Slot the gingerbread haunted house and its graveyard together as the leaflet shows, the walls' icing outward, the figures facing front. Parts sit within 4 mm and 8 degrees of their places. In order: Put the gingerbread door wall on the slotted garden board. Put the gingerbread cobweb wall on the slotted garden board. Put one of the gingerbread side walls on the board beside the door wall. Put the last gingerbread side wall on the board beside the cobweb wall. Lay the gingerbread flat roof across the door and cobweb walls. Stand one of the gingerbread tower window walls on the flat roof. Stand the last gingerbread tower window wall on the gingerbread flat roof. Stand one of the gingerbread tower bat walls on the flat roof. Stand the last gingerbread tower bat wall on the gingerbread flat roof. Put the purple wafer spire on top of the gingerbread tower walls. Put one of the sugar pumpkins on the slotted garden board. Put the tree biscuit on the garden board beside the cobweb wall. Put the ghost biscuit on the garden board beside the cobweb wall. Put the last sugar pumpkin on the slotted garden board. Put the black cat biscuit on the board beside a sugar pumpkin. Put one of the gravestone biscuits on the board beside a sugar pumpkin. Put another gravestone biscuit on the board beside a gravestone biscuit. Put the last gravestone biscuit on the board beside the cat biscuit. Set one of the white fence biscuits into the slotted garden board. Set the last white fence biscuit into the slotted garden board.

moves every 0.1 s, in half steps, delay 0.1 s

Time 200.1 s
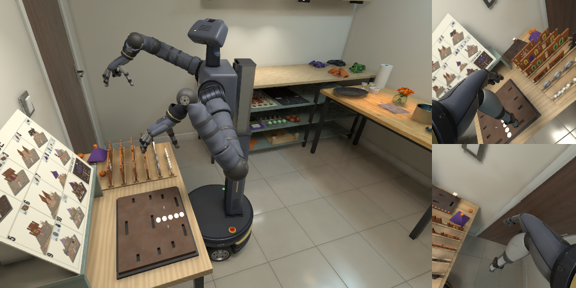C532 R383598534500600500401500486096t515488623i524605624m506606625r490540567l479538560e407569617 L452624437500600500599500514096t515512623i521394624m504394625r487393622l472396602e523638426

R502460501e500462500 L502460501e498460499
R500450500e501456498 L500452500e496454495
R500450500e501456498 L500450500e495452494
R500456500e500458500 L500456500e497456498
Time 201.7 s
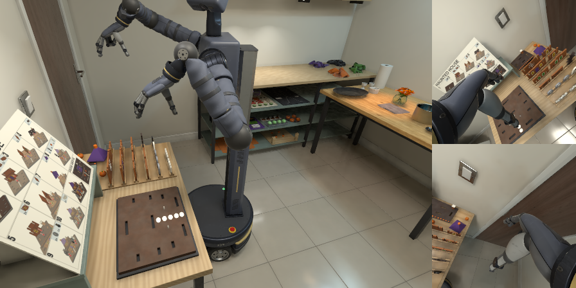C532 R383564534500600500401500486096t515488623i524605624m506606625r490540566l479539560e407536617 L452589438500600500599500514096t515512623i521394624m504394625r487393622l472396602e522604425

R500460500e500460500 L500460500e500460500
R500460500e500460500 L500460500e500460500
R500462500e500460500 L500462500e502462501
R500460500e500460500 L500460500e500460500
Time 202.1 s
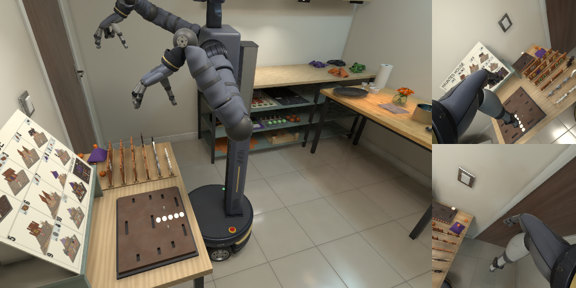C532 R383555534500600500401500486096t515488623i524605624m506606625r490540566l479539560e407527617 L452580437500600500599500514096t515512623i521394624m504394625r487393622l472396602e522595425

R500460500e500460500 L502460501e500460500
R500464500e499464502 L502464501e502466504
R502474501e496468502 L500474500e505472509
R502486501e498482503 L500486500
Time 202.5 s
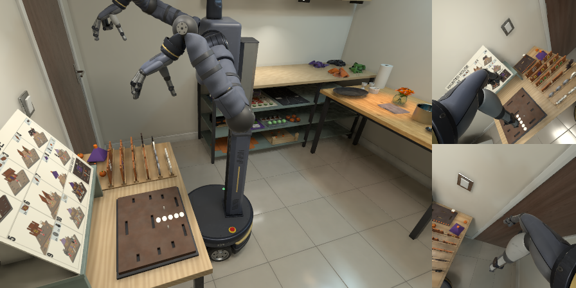C532 R383547534500600500401500486096t515488623i524605624m506606625r490540566l479539560e407519617 L452572437500600500599500514096t515512623i521394624m504394625r487393622l472396602e523587425

hold
hold
hold
hold
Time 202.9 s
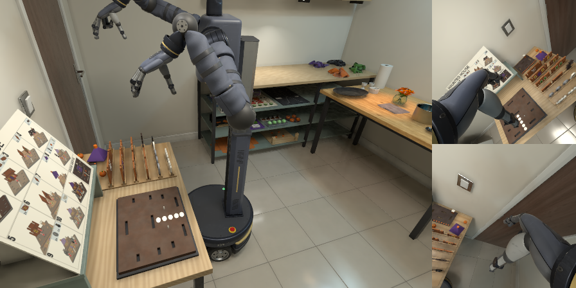C532 R383546534500600500401500486096t515488623i524605624m506606625r490540566l479539560e407516617 L452571437500600500599500514096t515512623i521394624m504394625r487393622l472396602e523585426

hold
B500500501
B500500504
B500500510
B500500517
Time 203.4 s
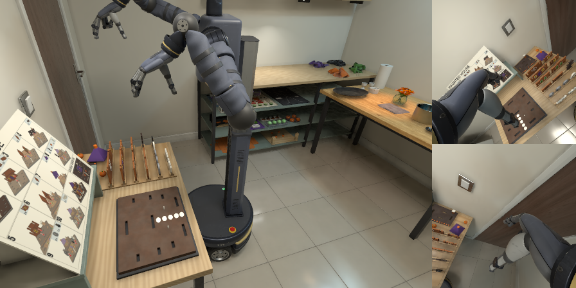C532 R383546533500600500401500485096t515488623i524605624m506606625r490540566l479539560e406516616 L454571437500600500599500515096t515512623i521394624m504394625r487393622l472396602e525585426

B500500523
B500500529
R501500498 B500500534
B500500540
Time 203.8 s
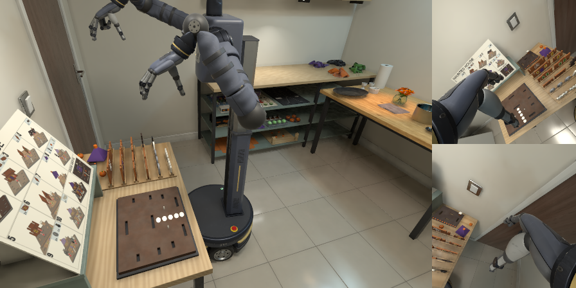C532 R385546522500600500403500476096t515488623i524605624m506606625r490540566l479539560e401516607 L464571433500600500597500523096t515512623i521394624m504394625r487393622l472396602e535585428

B500500545
R501498498 B500500550
L503500500 B500500555
B500500559
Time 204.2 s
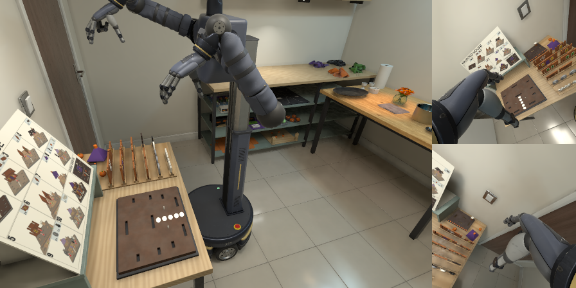C532 R391546504500600500407500462096t515488623i524605624m506606625r490540566l479539560e394516590 L482571427500600500593500538096t515512623i521394624m504394625r487393622l472396602e554585434

B500500563
B500500567
R500500500 B500500572
B500500575
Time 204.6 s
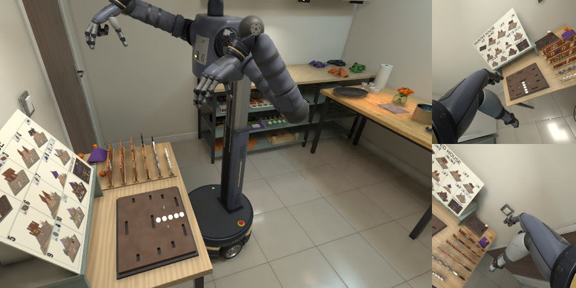C532 R403546481500600500417500444096t515488623i524605624m506606625r490540566l479539560e389516566 L508571424500600500583500556096t515512623i521394624m504394625r487393622l472396602e577585445

B500500577
B500500579
L502498501 B500500582
B500500583
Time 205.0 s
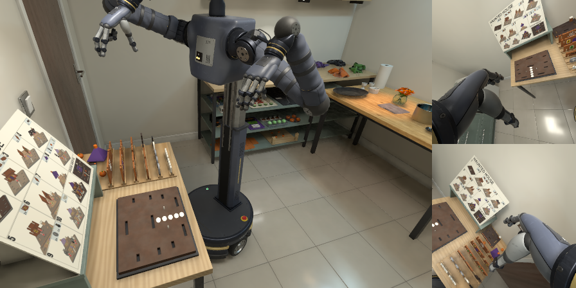C532 R421546461500600500430500428096t515488623i524605624m506606625r490540566l479539560e389516545 L535571427500600500570500572096t515512623i521394624m504394625r487393622l472396602e595585459

B500500584
L502500501 B500500585
B500500586
B500500586
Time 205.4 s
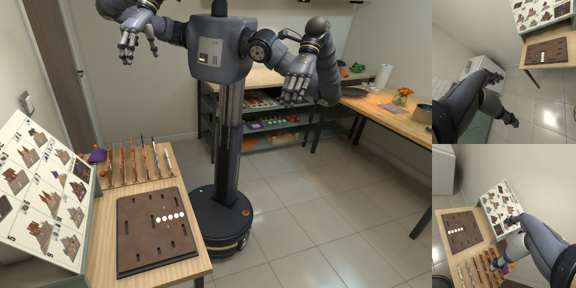C532 R447546442500600500451500413096t515488623i524605624m506606625r490540566l479539560e395516515 L566571438500600500549500587096t515512623i521394624m504394625r487393622l472396602e616585484

B500500586
B500500585
B500500583
B500500581
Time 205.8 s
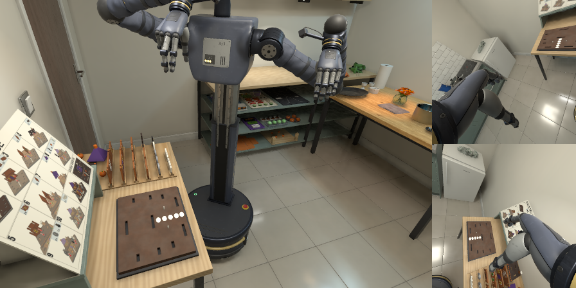C532 R477546430500600500475500403096t515488623i524605624m506606625r490540566l479539560e408516487 L594571457500600500525500597096t515512623i521394624m504394625r487393622l472396602e630585514

B500500578
B500500576
B500500573
B500500570
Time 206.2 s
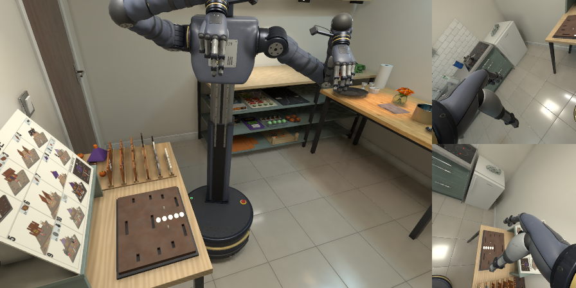C532 R507546426500600500498500400096t515488623i524605624m506606625r490540566l479539560e427516465 L614571479500600500502500600096t515512623i521394624m504394625r487393622l472396602e636585544

B500500565
B500500561
B500500557
L497500498 B500500553
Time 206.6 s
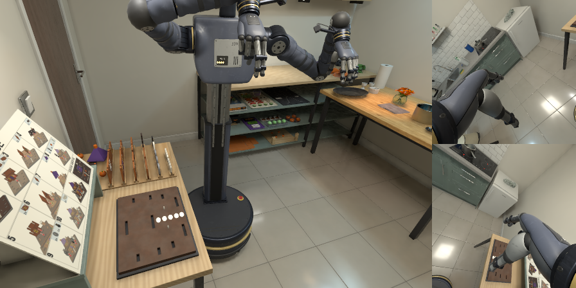C532 R532546428500600500517500402096t515488623i524605624m506606625r490540566l479539560e446516451 L626571501500600500483500598096t515512623i521394624m504394625r487393622l472396602e635585569

B500500547
B500500542
B500500537
R497500500 B500500531
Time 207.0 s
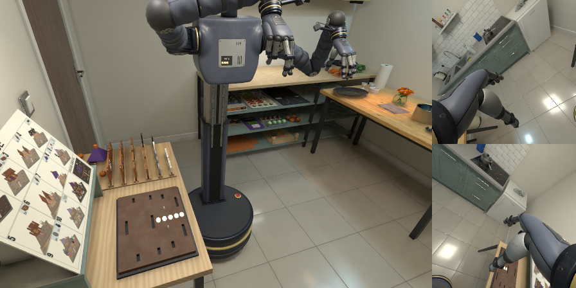C532 R549546433500600500531500405096t515488623i524605624m506606625r490540566l479539560e462516443 L632571518500600500469500595096t515512623i521394624m504394625r487393622l472396602e631585588

L498498499 B500500525
B500500519
R497500498 B500500513
B500500507
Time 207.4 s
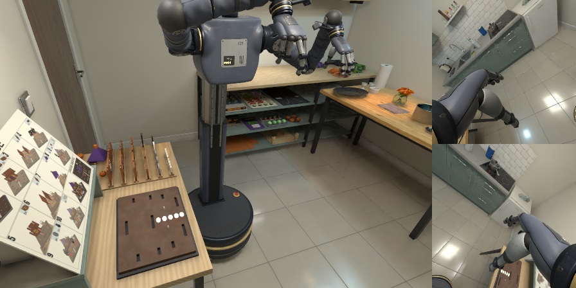C532 R557546436500600500538500407096t515488623i524605624m506606625r490540566l479539560e471516439 L634571527500600500462500593096t515512623i521394624m504394625r487393622l472396602e628585597

B502500503
B508500500
L500500497 B518500499
B529500499
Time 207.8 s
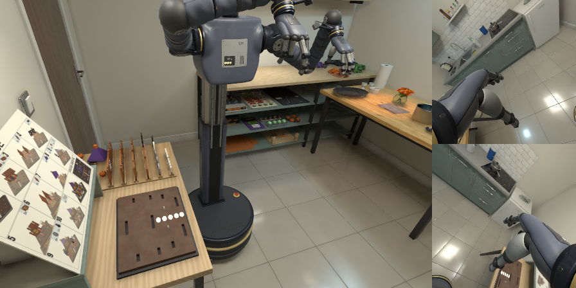C532 R559545435500600500538500408096t515488623i524605624m506606625r490540566l479539560e473516437 L635571526500600500462500592096t515512623i521394624m504394625r487393622l472396602e628585598

R504504488 B538500500
B546500500
B554500500
B560500500
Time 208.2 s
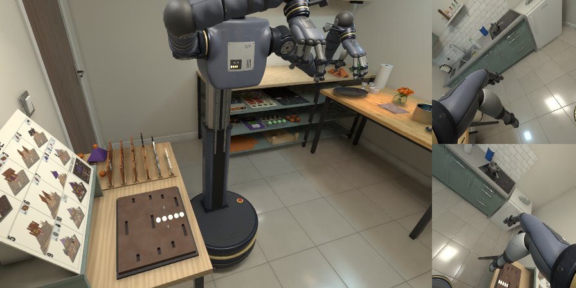C532 R566546418500600500538500408096t515488623i524605624m506606625r490540566l479538560e478516423 L642571509500600500462500592096t515512623i521394624m504394625r487393622l472396602e634585583

B564500500
B566500500
B568500499
B567500499
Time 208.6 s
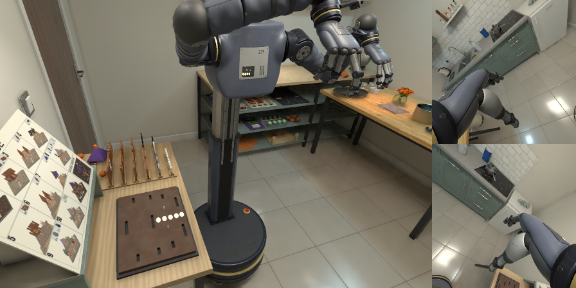C532 R576546392500600500538500408096t515488623i524605624m506606625r490540566l479539560e489516398 L653571483500600500462500592096t515512623i521394624m504394625r487393622l472396602e645585558

B565500500
B561500500
B556500500
B550500500
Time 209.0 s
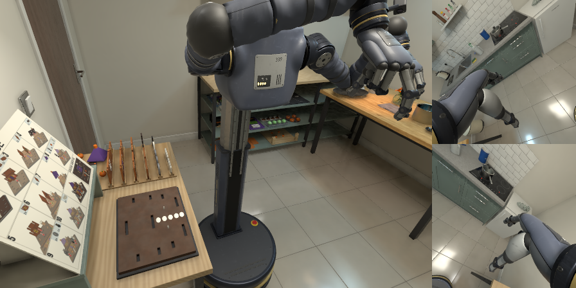C532 R588546363500600500538500408096t515488623i524605624m506606625r490540566l479538560e502516366 L665571454500600500462500592096t515512623i521394624m504394625r487393622l472396602e658585526

B542500500
B533500500
B523500500
B513500500
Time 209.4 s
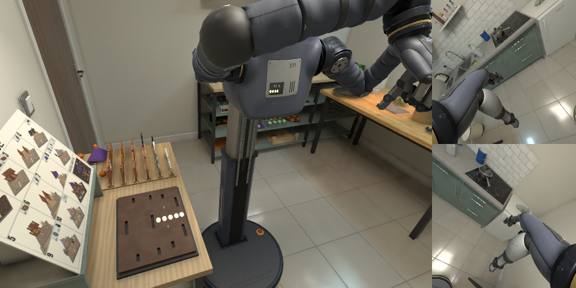C532 R594546349500600500538501408096t515488623i524605624m506606625r490540566l479539560e507516354 L670571441500600500462499592096t515512623i521394624m504394625r487393622l472396602e663585514

B504500499
B500500493
B499500485
B499500475
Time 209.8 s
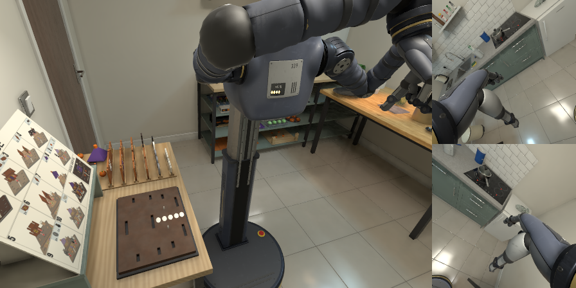C532 R593546348500600500537500407096t515488623i524605624m506606625r490540566l479539560e507516351 L670571439500600500463500593096t515512623i521394624m504394625r487393622l472396602e664585510

R498502493 B500500467
L498500493 B500500459
B500500453
L497498500 B500500446
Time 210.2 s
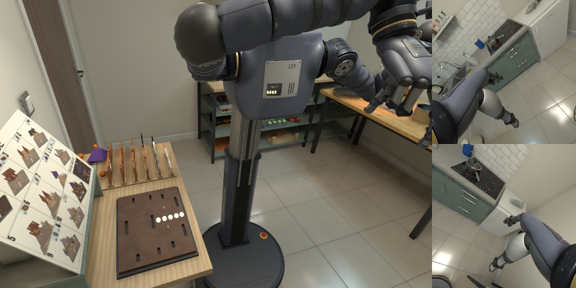C532 R580546343500600500527500404096t515488623i524605624m506606625r490540566l479538560e496516356 L667571425500600500473500596096t515512623i521394624m504394625r487393622l472396602e668585499

L499498502 B500500439
R497500500 B500500433
B500500429
R497500498 L497500498 B500500425
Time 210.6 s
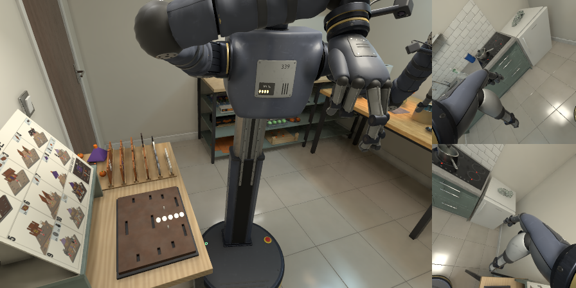C532 R556546339500600500508500400096t515488623i524605624m506606625r490540566l479539560e477516366 L657571403500600500492500600096t515512623i521394624m504394625r487393622l472396602e672585476

B500500422
B500500420
B500500418
B500500417
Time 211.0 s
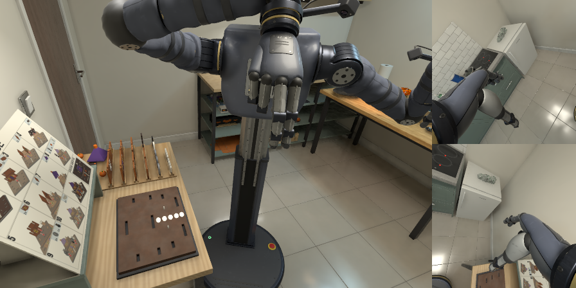C532 R521546341500600500481500402096t515488623i524605624m506606625r490540566l479538560e451516390 L636571375500600500519500598096t515512623i521394624m504394625r487393622l472396602e670585438

R499500502 B500500417
B500500419
B500500421
B500500424
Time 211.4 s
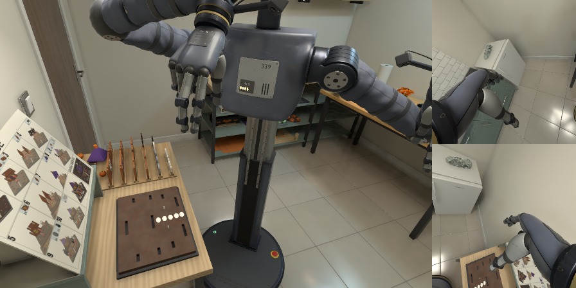C532 R495546348500600500461500408096t515488623i524605624m506606625r490540566l479539560e438516409 L614571357500600500539500592096t515512623i521394624m504394625r487393622l472396602e662585416

B500500428
B500500433
B500500438
B500500444
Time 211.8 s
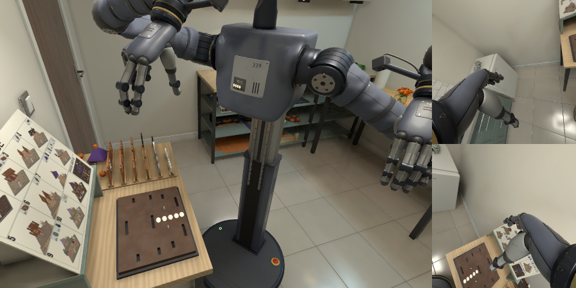C532 R471546362500600500442500418096t515488623i524605624m506606625r490540566l479539560e429516434 L589571345500600500558500581096t515512623i521394624m504394625r487393622l472396602e649585391

R503500500 B500500451
L503500500 B500500459
B500500467
B500500475
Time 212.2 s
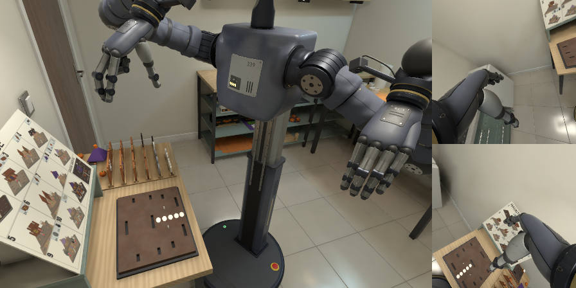C532 R457546373500600500431500427096t515488623i524605624m506606625r490540566l479538560e425516452 L572571340500600500569500572096t515512623i521394624m504394625r487393622l472396602e636585376

L502500501 B500500483
R502500497 L504500501 B500500491
hold
hold
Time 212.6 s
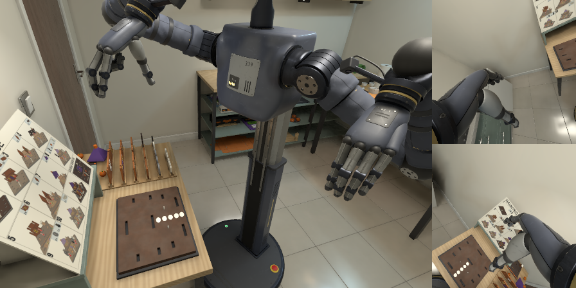C532 R453546377500600500428500431096t515488623i524605624m506606625r490540566l479538560e425516458 L567571339500600500572500569096t515512623i521394624m504394625r487393622l472396602e631585371

L500500500
hold
hold
hold
R503502500500500497500
